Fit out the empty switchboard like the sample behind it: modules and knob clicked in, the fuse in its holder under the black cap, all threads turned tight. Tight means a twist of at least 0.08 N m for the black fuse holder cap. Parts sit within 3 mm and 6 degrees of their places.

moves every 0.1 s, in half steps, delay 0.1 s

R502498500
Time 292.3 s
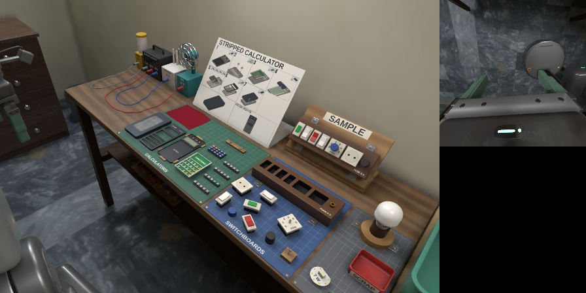C539 R386607389500600500581500442110e418497319

B505499494
B518498480
B534496464
B545494453
R507502502 B546494451
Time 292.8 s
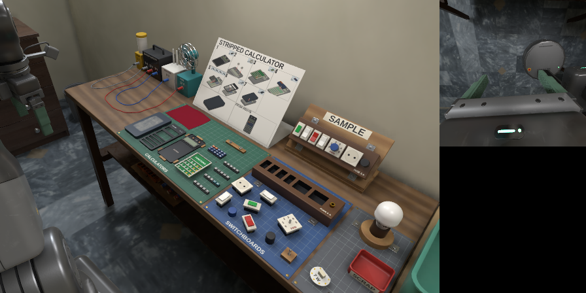C539 R401607400500600500577500436110e425497326

B539495458
B524497473
hold
hold
hold
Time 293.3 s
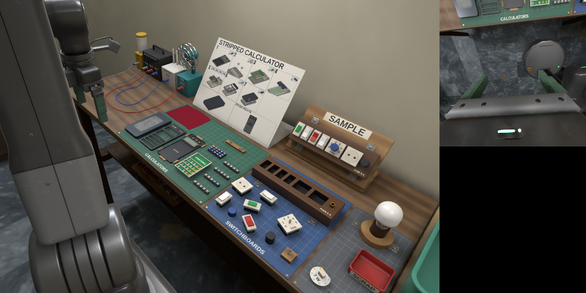C539 R424607413500600500570500428110e443497338

hold
hold
hold
hold
R528494487502500500500
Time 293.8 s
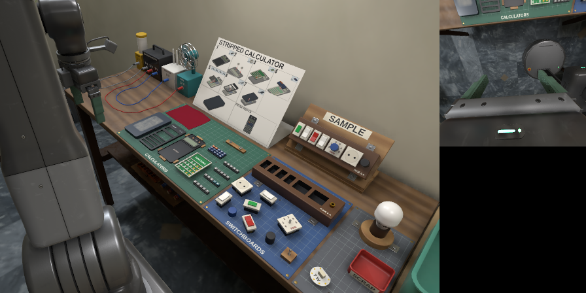C539 R424607412500600500570500428110e443497338

R560488475503500497500
R588482464505500495500
R603480459506500492500
R610478455506500492500
R614476454506500492500
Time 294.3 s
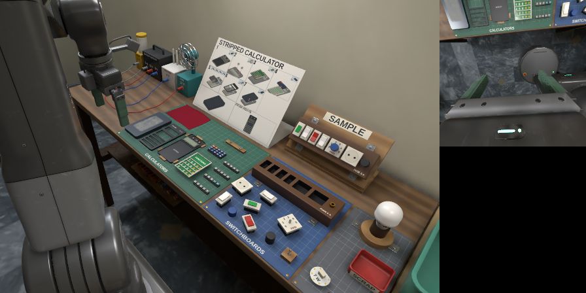C539 R444603404504600504570500428110e450493328

R616476453506500492500
R616476453508500492500
R616478453508500492500
R616478453506500492500
R616476453506500492500
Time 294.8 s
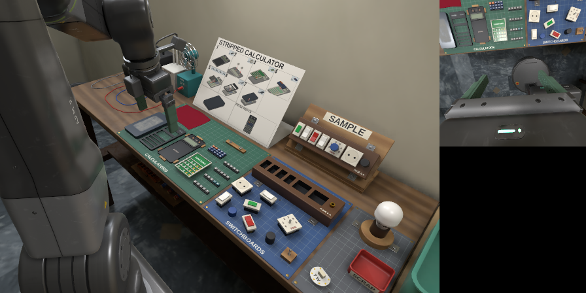C539 R475597392510599511570501429110e459491309

R616476453506500490500
R616476453506500490500
R614478454506500490500
R611478457506500490500
R606478460506500492500
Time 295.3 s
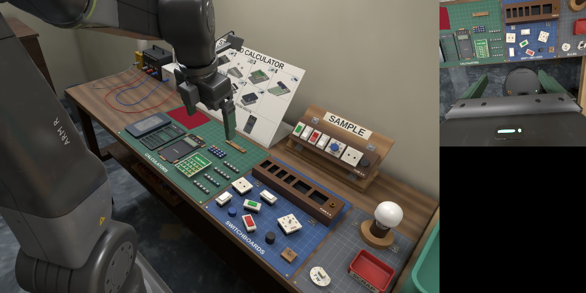C539 R505591379517597517570501429110e457491298

R594482465506500492500
R581484470504500493500
R562486477503502495500
R547490482501502496500
R526496490
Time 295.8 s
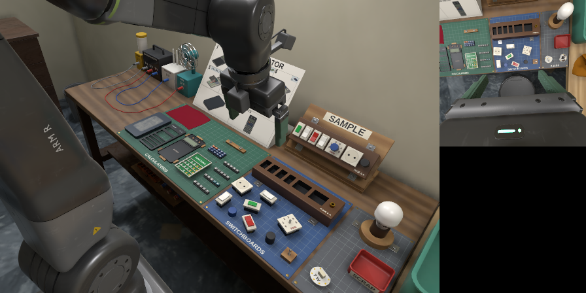C539 R527587370521595522570501429110e455491299

hold
R500498500
hold
hold
hold
R502528508499494502460
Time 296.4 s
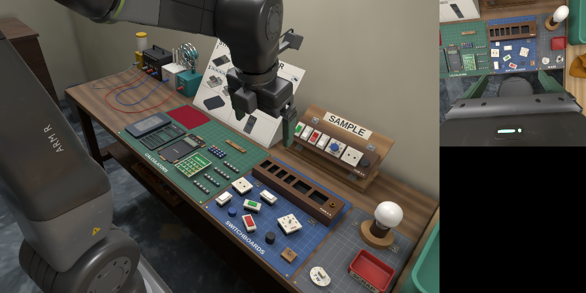C539 R529586369522595521570500429110e455491300

R504560517495488505460
R506592525492484508460
R507610529490480509460
R508622533488478509480
R508624533488478509500
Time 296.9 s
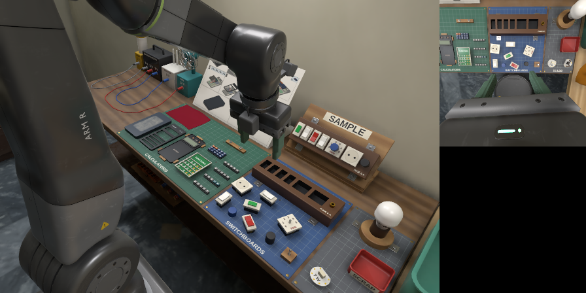C539 R530605374515597518578500437064e466491316

R508624533488478509500
R508622531487478507500
R507618529487480507500
R507610527487480507500
R506596523489482505500
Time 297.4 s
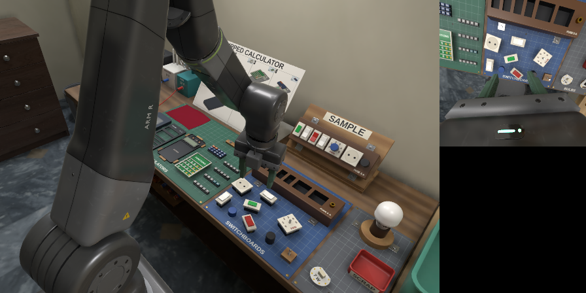C539 R532639383504600507589500454062e489504348

R504578517492486502500
R503558512496490501500
R501540506498494500500
R500520502
R500506498500500500500
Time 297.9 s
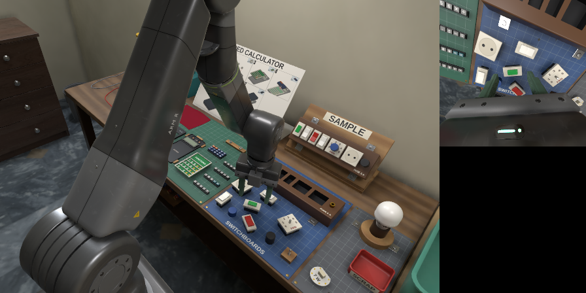C539 R534659388500600500594500465062e499517365

hold
hold
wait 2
R498496499
R497496497
hold
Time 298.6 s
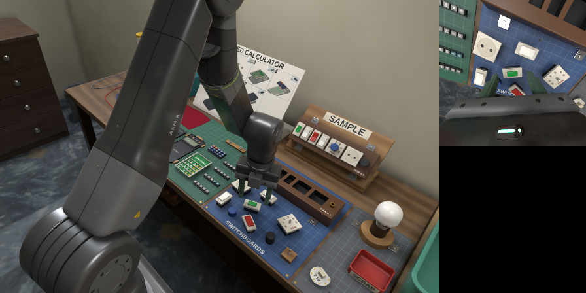C539 R534659388500600500594500465062e499518365

hold
hold
R500518498500502500500
R499536496
R500532498
R498516499500500500474
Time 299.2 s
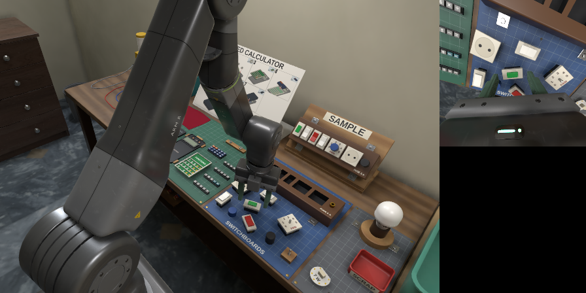C539 R534663388500600500594500465062e501520368

hold
hold
R500500498
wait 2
R500496500
R501476506500494500500
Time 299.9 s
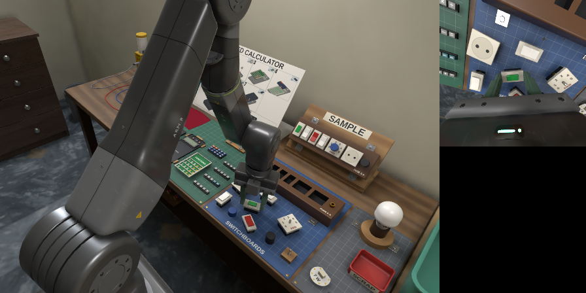C539 R533665388500600500594500465047e501522369

R506456517500484500500
R516450548500458500500
R527456578500434500500
R533466595500420500500
R536476598500416500500
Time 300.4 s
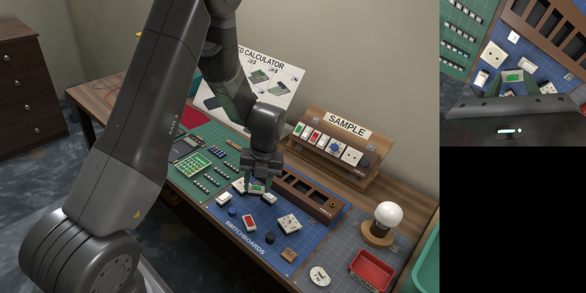C539 R537656398500600500600500494047e498519367

R533482593502420500500
R528486584502428500500
R525492568502442500500
R519500553502454500500
R512510532500470500500
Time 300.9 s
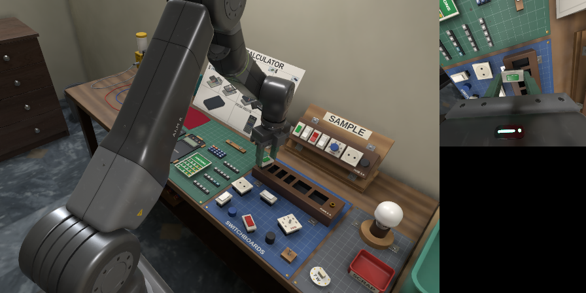C539 R546652422500600500581500559047e500527375

R506516515500486500500
R501512504502494500500
hold
hold
hold
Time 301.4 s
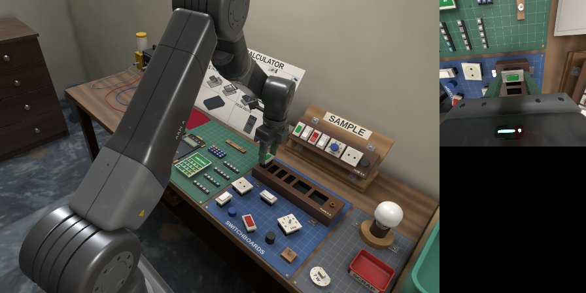C539 R548654427500600500571500571047e501531379

R500502498500502500500
R498504499
R498512499
R499518496
R499514496
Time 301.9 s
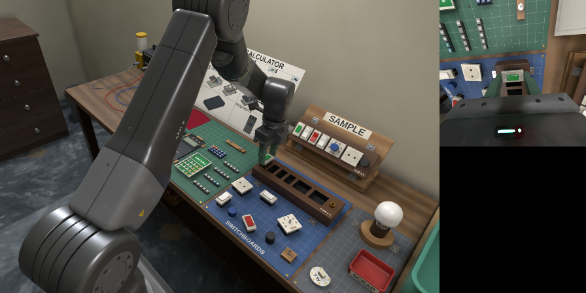C539 R547656427500600500571500570047e501532379

hold
hold
R500514498
R500524498
R500528498
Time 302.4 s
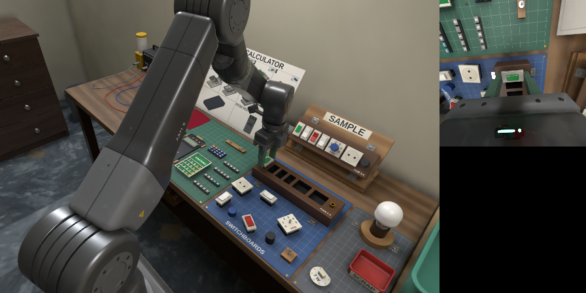C539 R547658427500600500571500570047e502533380

R498530499
R498530499
R498520499
R498508499
R498496499
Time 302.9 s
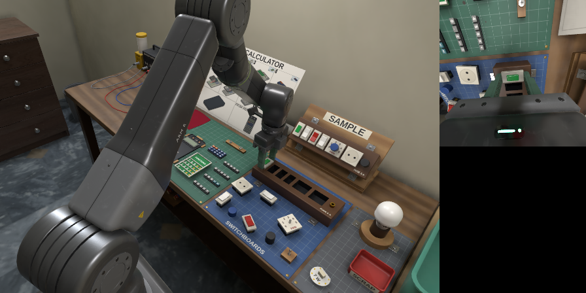C539 R548660427500600501571499570047e502534381

R497494497
hold
hold
R498492499498500500513
hold
hold
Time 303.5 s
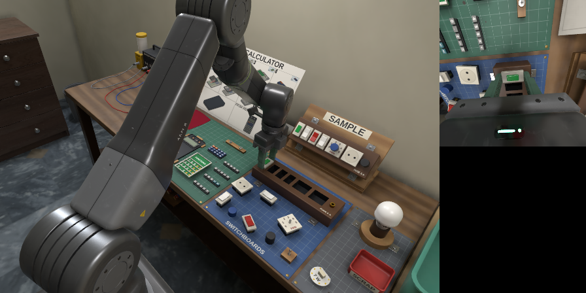C539 R548660427500600500571500570047e502534381

hold
R500496498
hold
R499486496
R494462491
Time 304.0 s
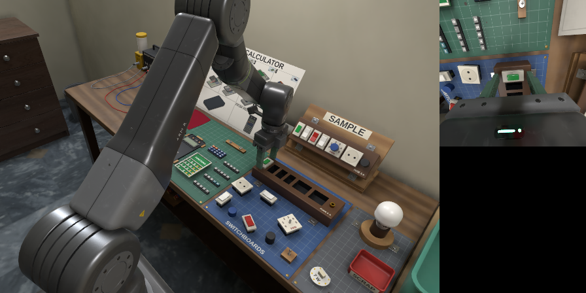C539 R547659427500600500571500570060e502534381

R475452473502500500503
R449462449
R427484429
R418506417
R418520417
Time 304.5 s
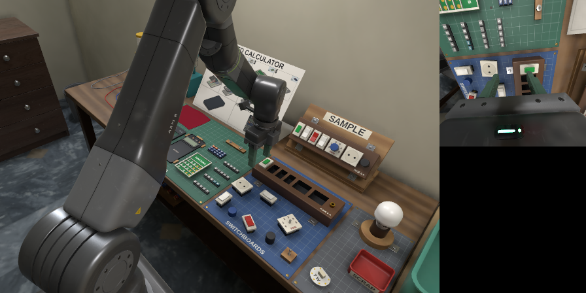C539 R537651417500600501571499570061e495522373

R422522422
R432520430
R442518440
R456518455
R470520470
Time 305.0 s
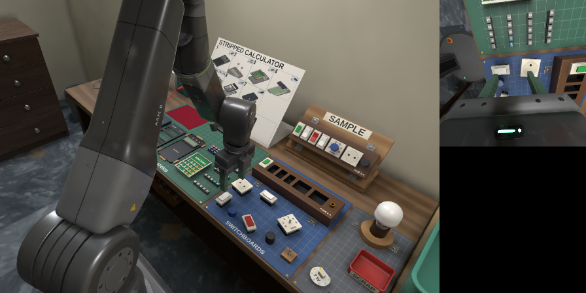C539 R518656398500600501571499570063e487515368

R483516481
hold
R497500497
hold
hold
R500518498
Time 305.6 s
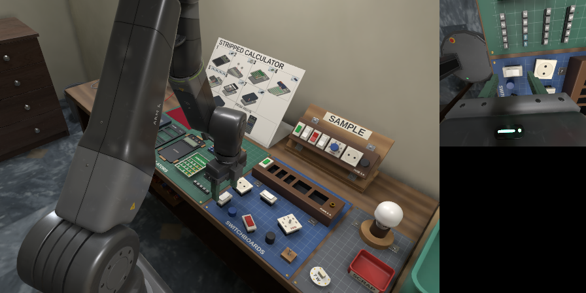C539 R513659393500600500571500570063e486516370

R498536500
R498532500
R500516498500500500473
hold
R500500498
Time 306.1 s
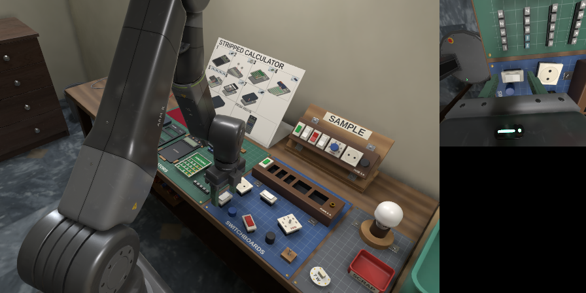C539 R513666394500600500571500570063e488520374

hold
hold
hold
R502496500
R507474504
R519454512
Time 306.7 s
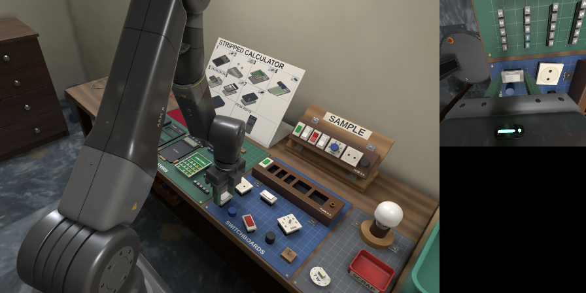C539 R513666394500600500571500570047e488520374

R549450531
R579458553
R596470565
R599478569
R594482566
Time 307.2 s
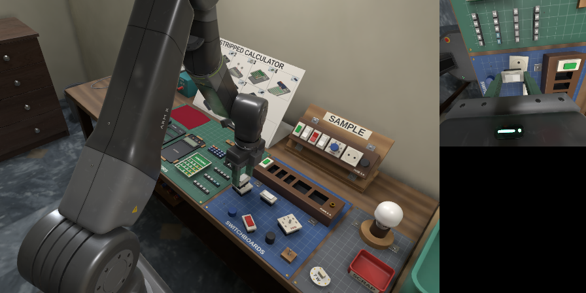C539 R529655404500600500571500570047e493518370

R586486559
R571492549
R554500536
R532510523
R517516510
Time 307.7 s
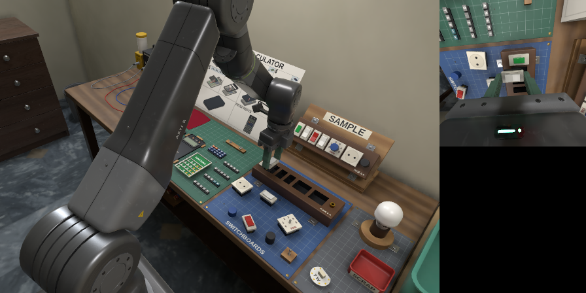C539 R551652419500600500571500570047e503528375

R507510502
hold
hold
R498502499
R498506499
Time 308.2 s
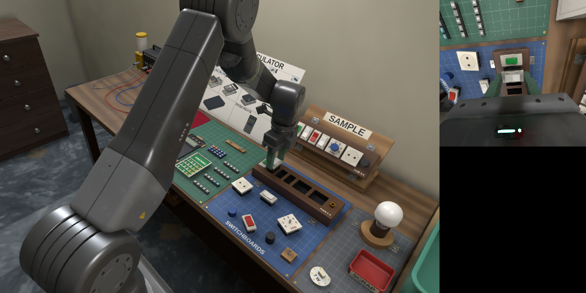C539 R553655421500600500571500570047e505530376

R500514498
R500518498
R500512498
hold
hold
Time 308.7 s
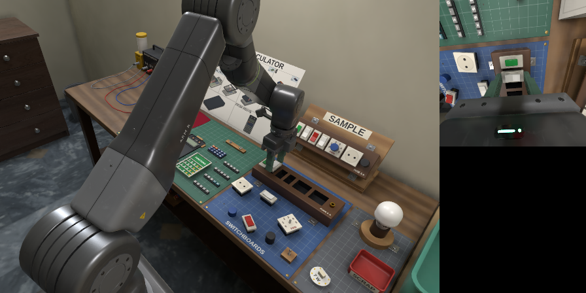C539 R553658421500600500571500570047e505532377

R498514499
R498522499
R498526499
R498530499
R498524499
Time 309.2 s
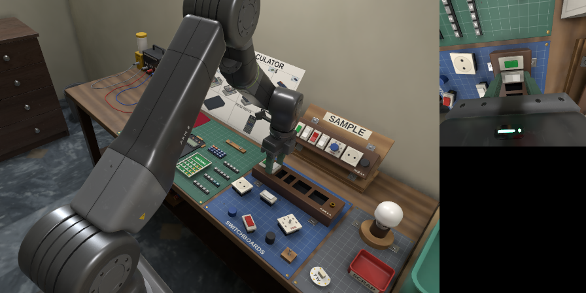C539 R553660421500600500571500570047e506534378

R498522499
R498510499
R498498499
R498496499
hold
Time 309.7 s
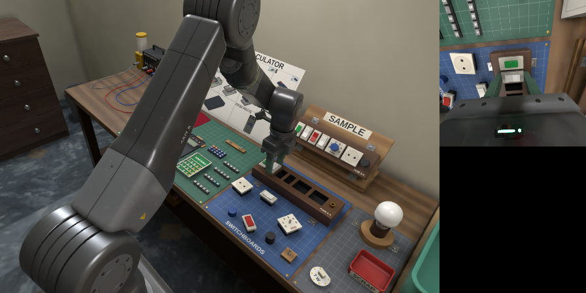C539 R553660421500600500571500570047e506534378

hold
R498494499500500500513
hold
hold
hold
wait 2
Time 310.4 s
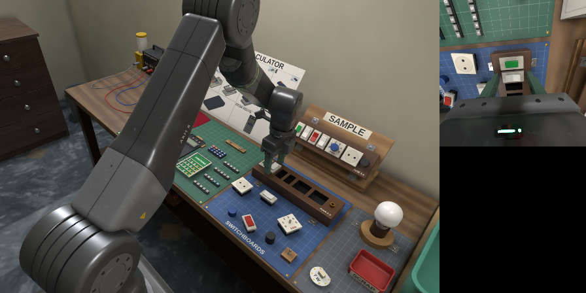C539 R553659421500600500571499570060e505533378

R499486496
R499458494500498500500
R486454468500480500503
R465476424500454500500
R451500392500434500500
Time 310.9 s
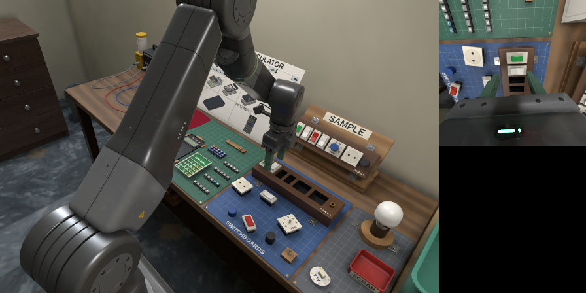C539 R551653416500600500563500578060e503528374

R447510381500426500500
R445514382498426500500
R448514385498428500500
R452512396500436500500
R458510411500446500500
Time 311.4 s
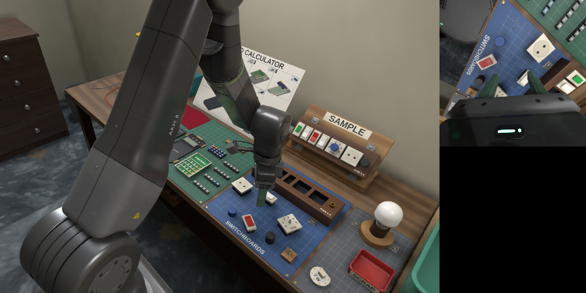C539 R536656386500600500501500600063e499516363

R468512434498458500500
R479518458498472500500
R488516476500484500500
R495508489
hold
